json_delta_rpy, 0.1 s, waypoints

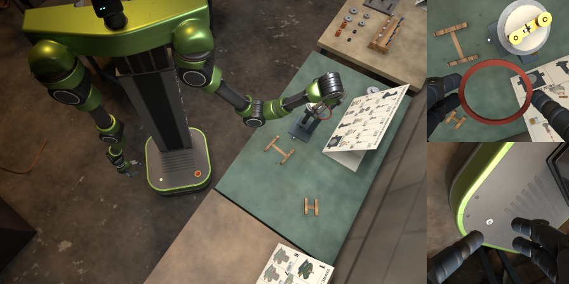R 100 -253 403, -4 54 -84, -72 57 40, 29, tips 0 -24 145, 12 23 147, -12 23 146. L 206 748 1060, 1 0 -100, -27 96 0, 71, tips 0 43 145, 12 -45 147, -12 -46 147. Base. Camera 697 193 2042, -40 5 -92, 16 99 -2

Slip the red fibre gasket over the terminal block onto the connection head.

{"right": {"position": {"x": -0.2, "y": -0.5, "z": 0.1}, "rotation": {"roll": 0.2, "pitch": 0.0, "yaw": 0.1}, "index": {"index_x": 0.0, "index_y": 0.1, "index_z": 0.0}, "middle": {"middle_x": 0.0, "middle_y": 0.1, "middle_z": 0.0}}, "left": {"position": {"x": -72.3, "y": 12.3, "z": -12.7}, "rotation": {"roll": 0.2, "pitch": 0.3, "yaw": 4.9}, "grip": 0.45, "thumb": {"thumb_x": 0.0, "thumb_y": -6.6, "thumb_z": -0.2}, "index": {"index_x": 0.0, "index_y": 5.9, "index_z": 0.0}, "middle": {"middle_x": 0.0, "middle_y": 5.9, "middle_z": 0.0}}, "base": {"forward": -0.1, "left": -0.3, "turn_left": 0.0}}
